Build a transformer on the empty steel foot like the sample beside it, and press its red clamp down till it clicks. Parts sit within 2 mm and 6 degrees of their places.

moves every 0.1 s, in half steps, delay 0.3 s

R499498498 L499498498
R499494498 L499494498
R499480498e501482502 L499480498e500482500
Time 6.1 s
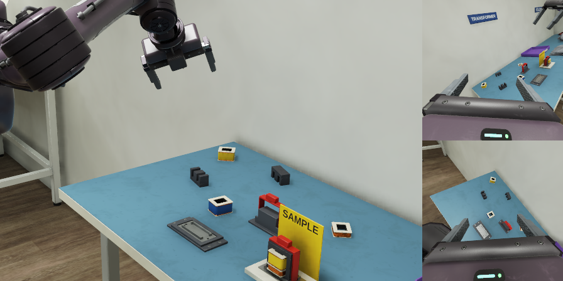C521 R490580562522573565594467505110e447542447 L412596634600507503500537407110e268580622

R499462498e501464502 L496464498e500464500
R496452498e503458500 L496454498e500456500
R496452498e503460500 L497452497e501458502
R499458498e503460500 L499456498e501462502
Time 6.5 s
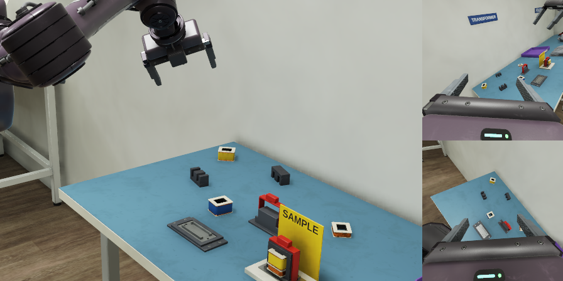C521 R490577562522573565594467505110e447541447 L412593634600507503500537407110e268578622

R499470498e500462500 L499470498e502470499
Re500474500 L499486498e500484497
hold
R499498498
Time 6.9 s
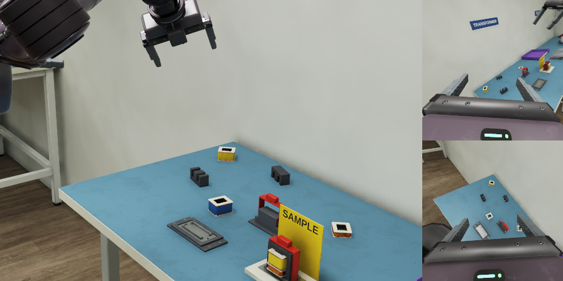C521 R490567562522573565594467505110e447532447 L412583634600507503500537407110e268568622

L497498500
hold
hold
B501498495
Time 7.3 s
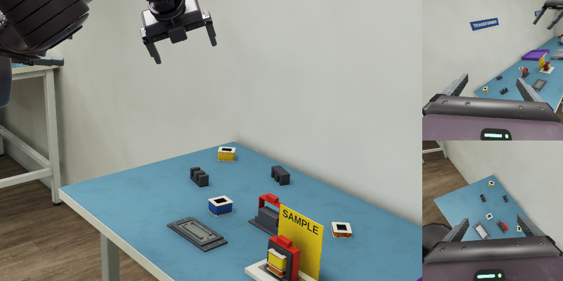C521 R490567562522573564594467505110e447528447 L412583634600507503500537407110e268566622

B504494485
B507489474
B509484464
B511479454
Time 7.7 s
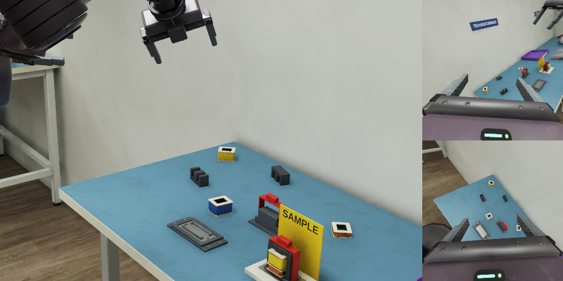C521 R490567561522573564594467504110e447528447 L412582633600507502499537407110e269566622

B513476445
B514473438
B515470432
B516468427
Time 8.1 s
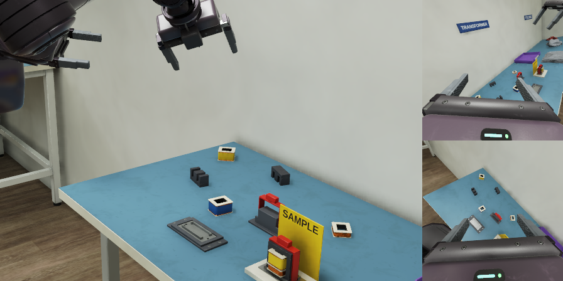C521 R502567544530573561594467492110e445528438 L434583625599507489487537408110e287566631

B517467424
B517467424
B517467424
B516468426
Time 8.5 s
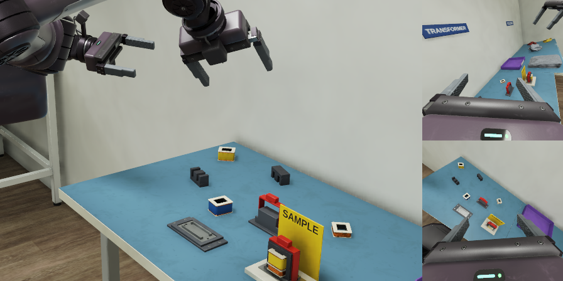C521 R516567511543573553590467472110e438528420 L468582605594507468468537413110e323566642

B515469430
B514472435
B513475442
B512479450
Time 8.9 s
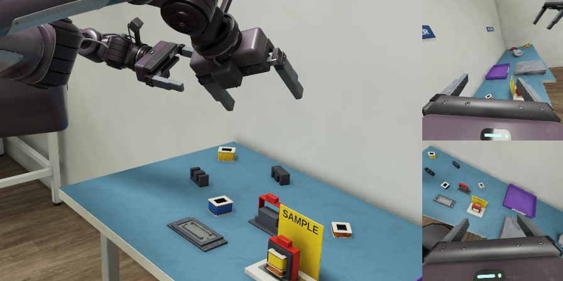C521 R524567473554573542581467452110e426528403 L498583576585507447448537423110e367566646

B510483459
B508487469
B505491480
B502496491
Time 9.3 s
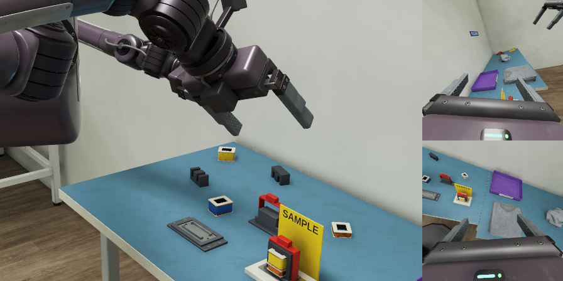C521 R523567444560573532572468439110e414528391 L516582549574507433436537433110e400566641

hold
hold
hold
hold
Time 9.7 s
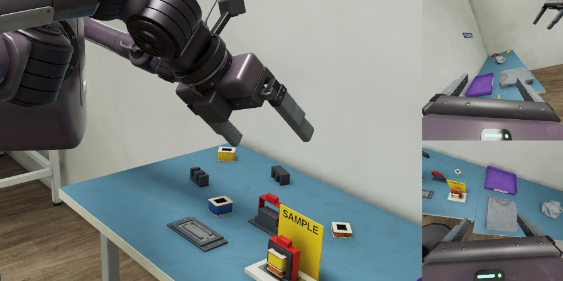C521 R522567435562573529569468435110e409528388 L520582541571507430433537436110e412566638

hold
hold
hold
hold
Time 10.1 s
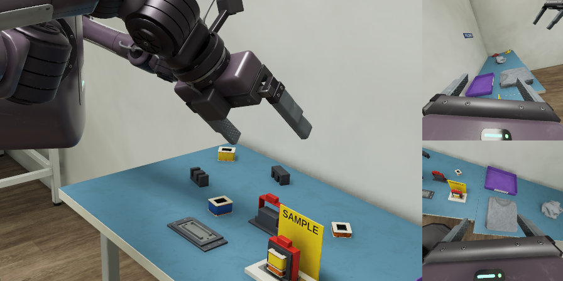C521 R522567436562573529569467435110e410528388 L520582542571507430433537436110e412566638

hold
L503506510500498500479
L510516525501496502500
L517528546502488506500
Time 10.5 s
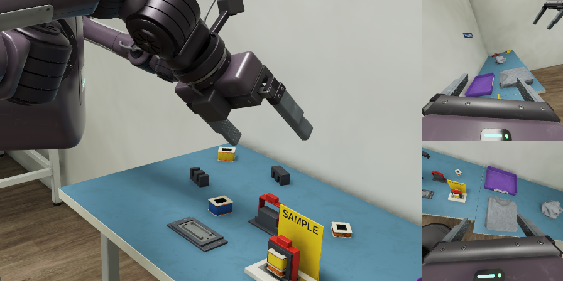C521 R522567436562573529569467435110e409528388 L520582542571507430433537436110e412566638

L524540563505480512500
L521550573506474516500
L517552577504472517500
L512552578502470519500
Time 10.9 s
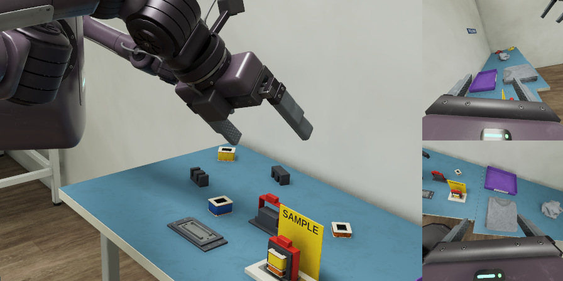C521 R522567436562573529569467435110e410528388 L523587549575511435436535432089e411564638

L507552577502468519500
L500554578502468519500
L494554578502470519500
L488554577501470520500
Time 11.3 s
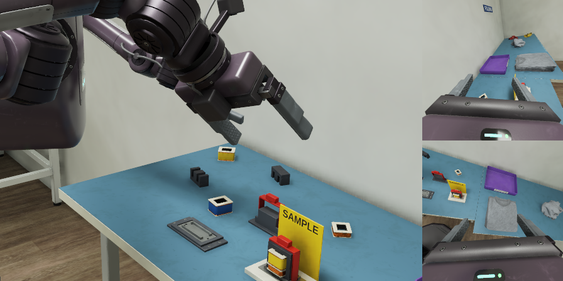C521 R522567436562573529569467435110e410528388 L527598564584522450445530422089e411554640

L483556576498470520500
L476554574497468518500
L471554571497468518500
L466554569497470518500
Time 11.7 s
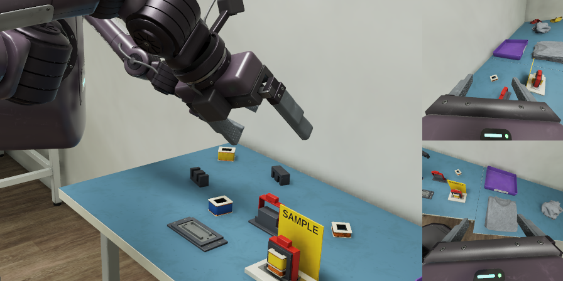C521 R522567436562573529569467435110e409528388 L527610581589536471461524411089e413545640

L462552567497470518500
L457552567495470519500
L454554564494470518500
L450554559493470516500
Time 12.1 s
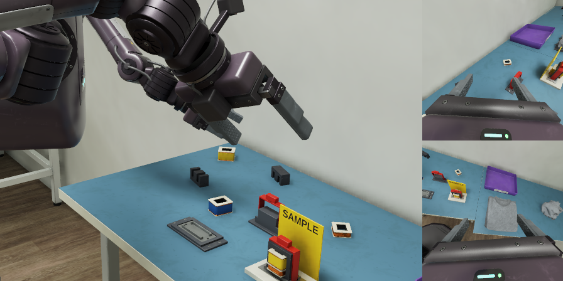C521 R522567436562573529569467435110e409528388 L520624600587549493483517403089e415539640

L446554557491470518500
L445554556491470518500
L444554552490468516500
L444558549490468516500
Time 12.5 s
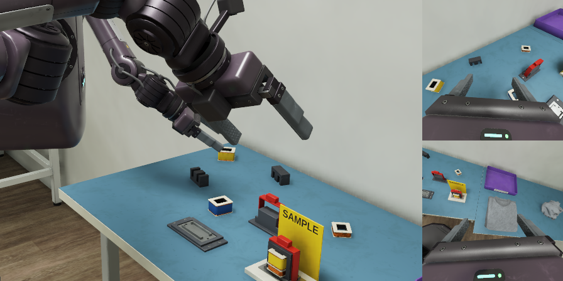C521 R522567436562573529569467435110e410528388 L510636614579561509504511401089e416536639

L447560546489470515500
L459562542487472513500
L474560534489476512500
L489546522492482509500
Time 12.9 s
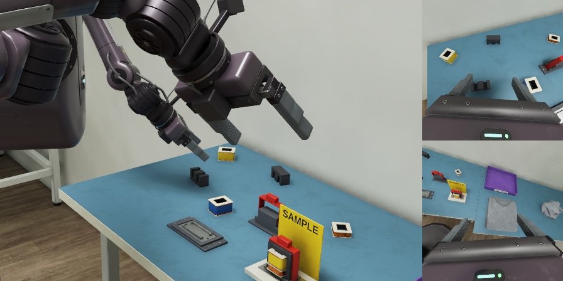C521 R522567436562573529569467435110e410528388 L498649626567571522526505404089e416537639

L499530511495488507500
L502512506497494503500
hold
L499498498
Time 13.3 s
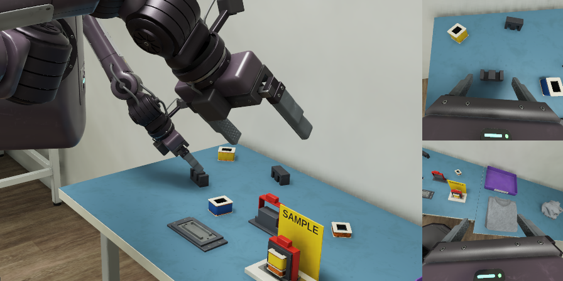C521 R522567436562573529569467435110e410528388 L494661632557578526542500409089e413545640

hold
L499500498
L503506500
L508514504
L516526507
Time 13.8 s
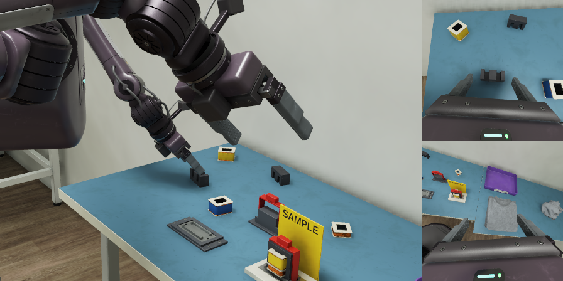C521 R522567436562573529569467435110e410528388 L494662633556579526543500410089e412548640

L522534511503500500500
L519528508
L511520504500500500500
hold
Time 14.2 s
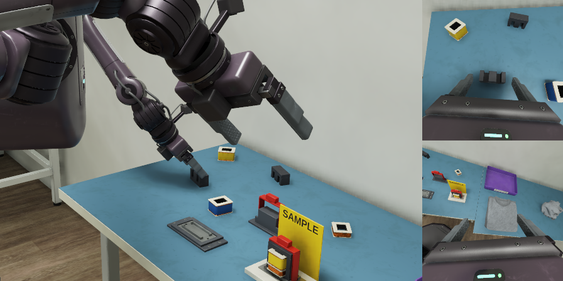C521 R522567436562573529569467435110e410528388 L495665633556579526543500410089e410554639

hold
L497498500500500500469
hold
hold
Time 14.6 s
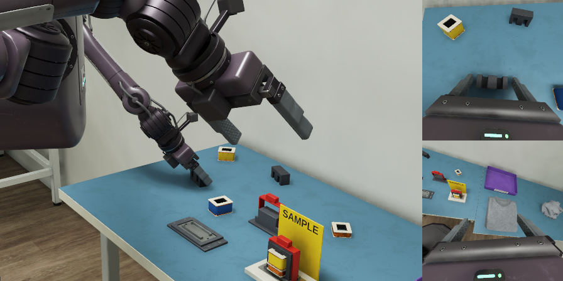C521 R522567436562573529569467435110e410528388 L499671635556579527543500410089e409562638

hold
hold
hold
hold
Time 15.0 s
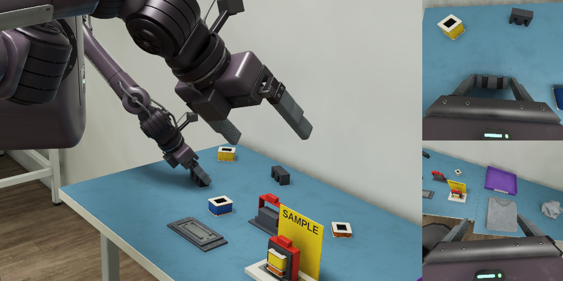C521 R522567436562573529569467435110e410528388 L499671635556579527543500410081e409562638

hold
L499498498500500500490
L499496498
L499484498
L503468497
L517452483500498500500
L533440465502494499500
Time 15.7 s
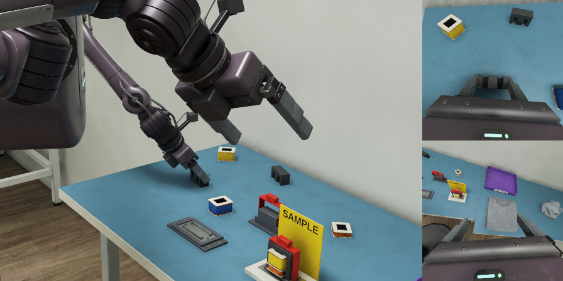C521 R522567436562573529569467435110e410528388 L499670635555579527543500410065e409562638

L548450442502494499500
L557466427500494500500
L554478414500492500500
L544484406499492498500
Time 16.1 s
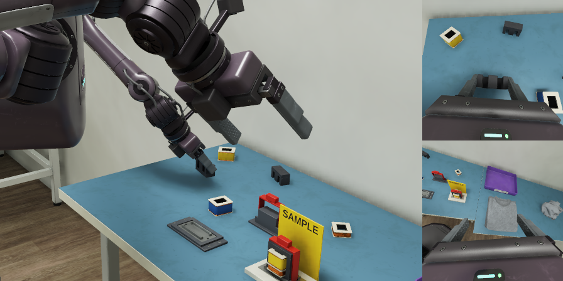C521 R522567436562573529569467435110e410528388 L504660630555578529546501411064e410557639

L532488404499494498500
L520490398500494500500
L504492395500494500500
L490492397499494498500
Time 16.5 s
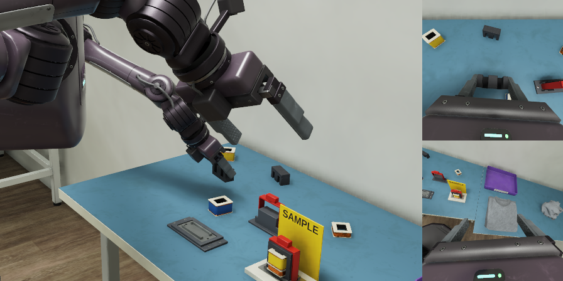C521 R522567436562573529569467435110e410528388 L516656610553579531551500414064e413578634

L477494400499492498500
L464496403500492500500
L450500409500494500500
L443508415500494500500
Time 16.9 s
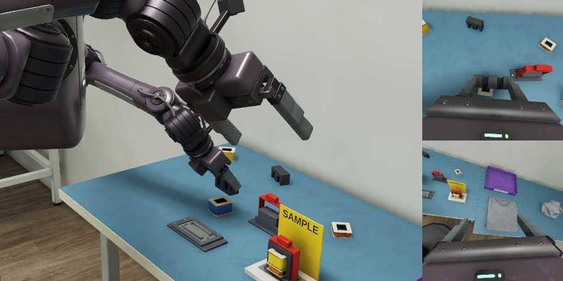C521 R522567436562573529569467435110e409528388 L516655587552579534555500416064e419592626

L440528430500494500500
L445542447500494500500
L465540470
L483532488498498501500
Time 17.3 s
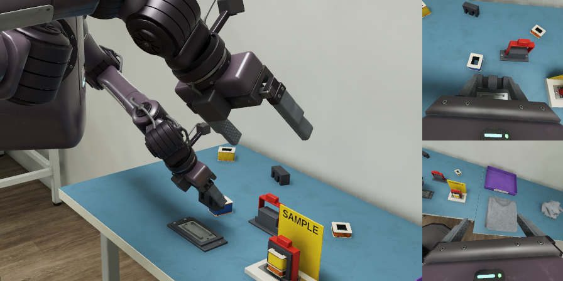C521 R522567436562573529569467435110e409528388 L505656568550578537559500419064e432593624

L492518499
L496506501
hold
hold
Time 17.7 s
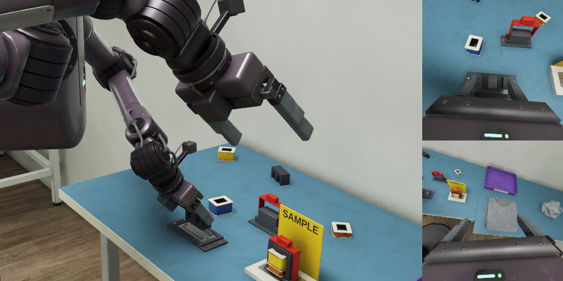C521 R522567436562573529569467435110e409528388 L499663562549578538561500421064e442593621

hold
hold
L496498501
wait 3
L498500501
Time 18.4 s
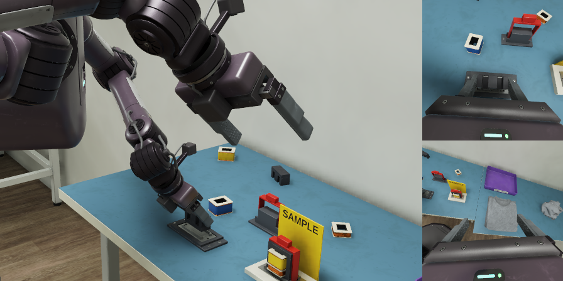C521 R522567436562573529569467435110e409528388 L499664562549579538562500421064e442593621

L497504503
L497506503502498499500
L497506500
L499506498500500500500
L498506501
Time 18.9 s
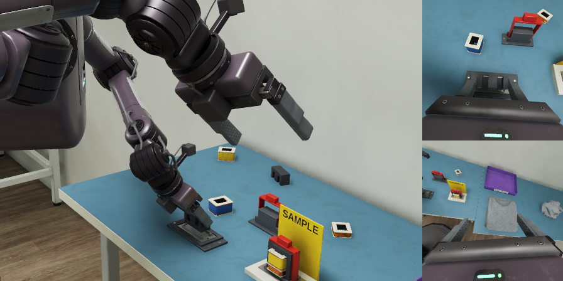C521 R522567436562573529569467435110e409528388 L499665562549579538562500421064e442592621

L497506503
L498504501
L497506500
L497506500
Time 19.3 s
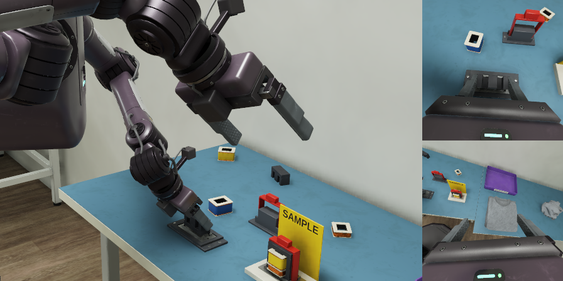C521 R522567436562573529569467435110e409528388 L499667562548578539562501422064e444593621

L498504501
hold
hold
hold
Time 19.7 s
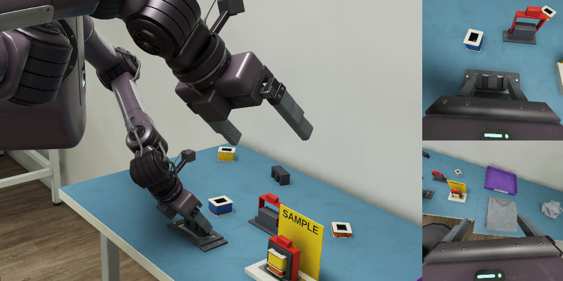C521 R522567436562573529569467435110e409528388 L499668562548578539562500422064e445593620

L498500501500500500518
hold
hold
hold
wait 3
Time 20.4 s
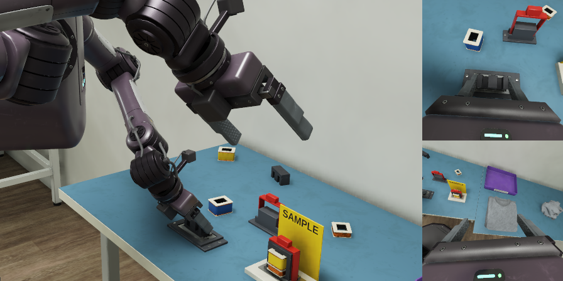C521 R522567436562573529569467435110e409528388 L499668562548579539562500422073e445593620

hold
L492484496
L489468493
L494444489500506500500
L507424486502512499500
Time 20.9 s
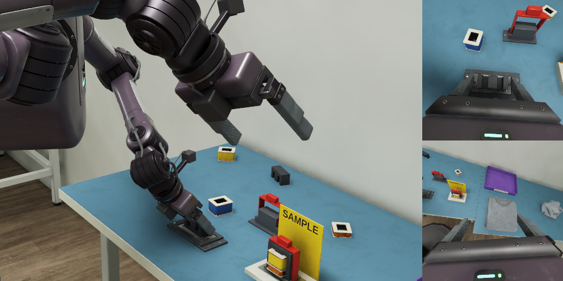C521 R522567436562573529569467435110e409528388 L499668562548578539562501422082e445593620

L539426494502518499500
L572438503502522499492
L593456509500524497500
L602470514500526497500
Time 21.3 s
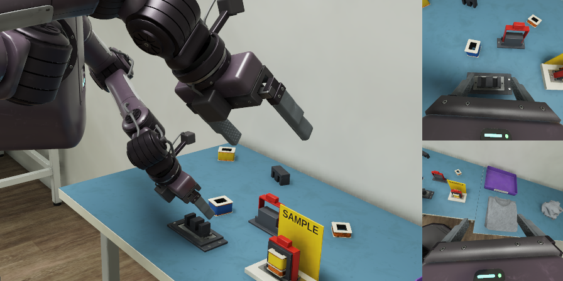C521 R522567436562573529569467435110e409528388 L500655559551578536557501418082e440593622

L607480520500526497500
L606488521500526497500e494540458
L605494520500526497500e512534459
L606500519500524497500e532522463
